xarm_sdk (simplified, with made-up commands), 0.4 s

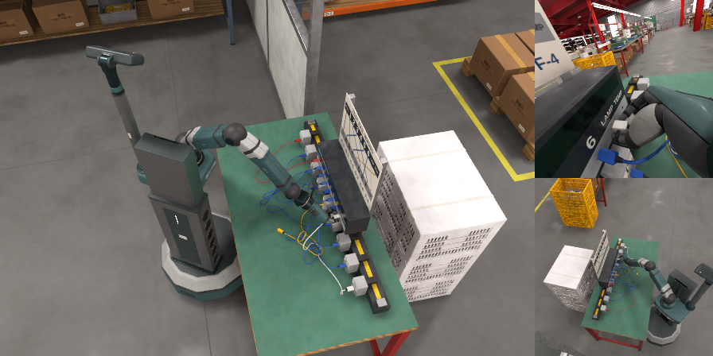R 21 -748 156, 50 -64 -58, -81 -58 -7, 11, tips 13 29 124, 15 65 126, 7 45 63. Base. Camera -1086 -885 1874, 56 23 -80, 36 -93 -2
arm.set_servo_cartesian([21.3, -747.8, 155.9, -173.1, -54.5, -60.3])
arm.set_gripper_position(94)
arm.move_thumb(13.2, 29.3, 123.8)
arm.move_index(15.4, 65.2, 125.7)
arm.move_middle(6.9, 44.7, 63.3)
base.move(0.0, 0.0, 0.0)

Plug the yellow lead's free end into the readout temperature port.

arm.set_servo_cartesian([4.6, -725.9, 178.8, -172.5, -54.2, -62.1])
arm.set_gripper_position(157)
arm.move_thumb(14.9, 23.4, 123.8)
arm.move_index(15.4, 70.2, 124.7)
arm.move_middle(5.9, 44.4, 72.4)
base.move(-0.1, 0.0, 0.0)
